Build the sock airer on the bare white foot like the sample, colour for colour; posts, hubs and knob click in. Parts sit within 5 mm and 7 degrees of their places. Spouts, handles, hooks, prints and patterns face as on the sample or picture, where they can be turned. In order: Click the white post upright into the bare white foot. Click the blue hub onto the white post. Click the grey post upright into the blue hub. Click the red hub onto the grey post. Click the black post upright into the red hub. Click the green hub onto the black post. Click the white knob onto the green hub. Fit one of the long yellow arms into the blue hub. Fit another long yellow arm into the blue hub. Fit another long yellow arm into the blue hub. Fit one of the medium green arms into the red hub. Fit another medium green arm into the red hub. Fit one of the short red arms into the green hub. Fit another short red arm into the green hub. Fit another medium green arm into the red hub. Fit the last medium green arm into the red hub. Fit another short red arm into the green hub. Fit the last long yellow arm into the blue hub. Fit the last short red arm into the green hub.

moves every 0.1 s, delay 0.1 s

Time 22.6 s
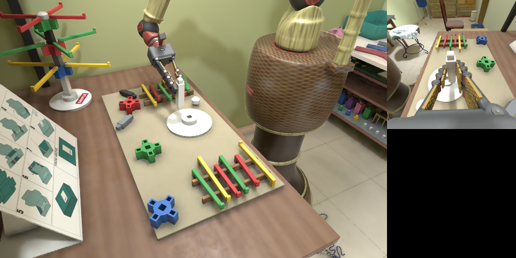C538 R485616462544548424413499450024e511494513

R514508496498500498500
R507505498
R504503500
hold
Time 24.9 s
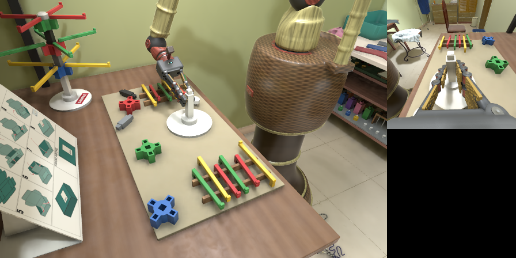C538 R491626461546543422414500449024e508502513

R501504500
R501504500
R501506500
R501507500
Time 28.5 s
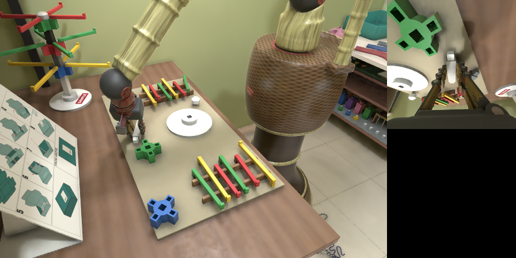C538 R447644436500590543400499501024e515513452

hold
hold
hold
R501498501500500500515
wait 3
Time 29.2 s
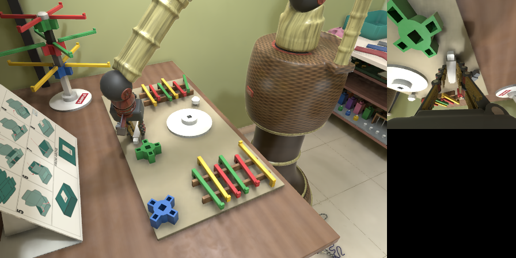C538 R447644436500590543400500501024e515514452

hold
hold
hold
hold
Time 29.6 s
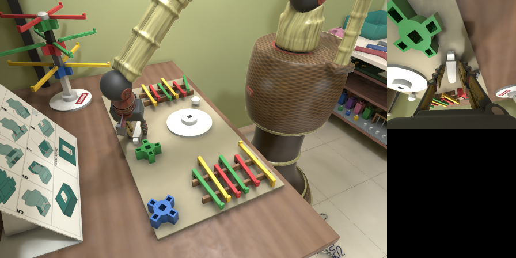C538 R447644436500590543400500501039e515514451

R501495502
R501487502
R501479502500498500500
R501475502499495500500
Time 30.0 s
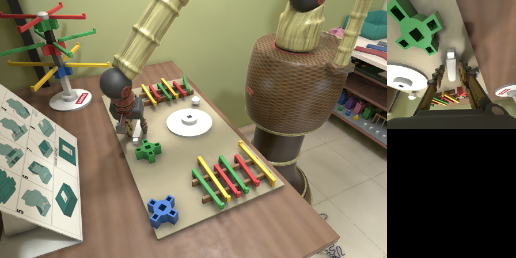C538 R447642436500590543400500501039e515513452

R500477502499488500500
R500482503498479500500
R500488504498471499500
R500491504497465499500
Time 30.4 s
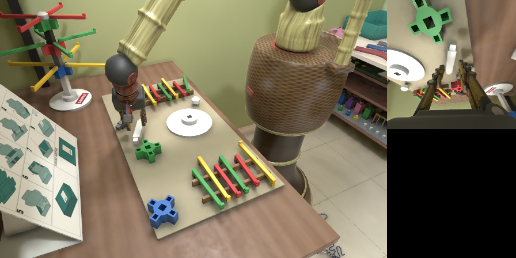C538 R447634436491591540402499479039e519504454

R500492504497463498500
R500493504497462498500
R500494504498462498500
R501495504498462498500
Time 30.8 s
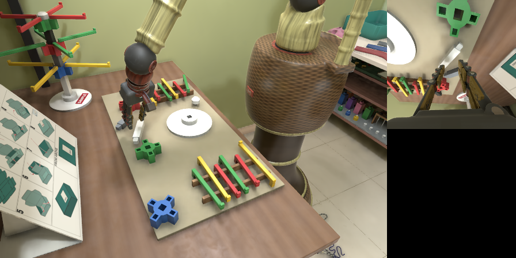C538 R447632438475593528425500433039e524492458

R501494503498462497500
R501495504498462496500
R500495504498462496500
R501496504499462497500
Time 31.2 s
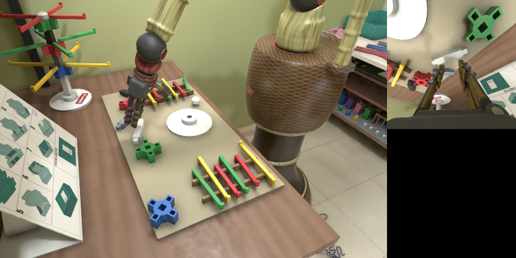C538 R447631439468594510470500405039e526485465

R501497504500464497500
R501497504500468497500
R501498503500471497500
R502499504500473498500
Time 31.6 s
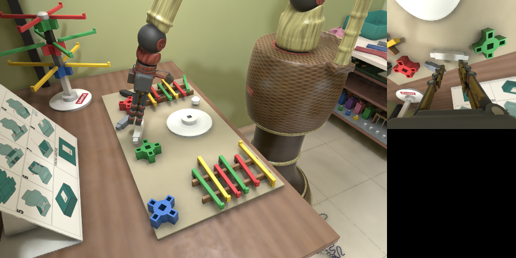C538 R447630440470595495517500401039e524480471

R502499503501473498500
R502499504501473498500
R502499503501471497500
R502499504501467497500
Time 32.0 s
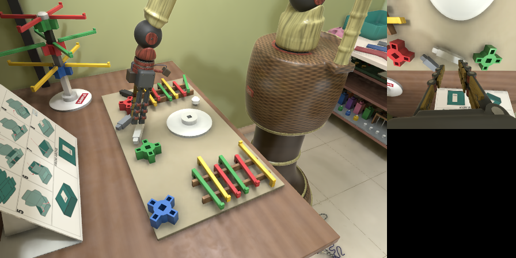C538 R448630441477596487552501414039e522479475

R502500504502463498500
R502501504503461498500
R502503504503461498500
R501503504503463499500
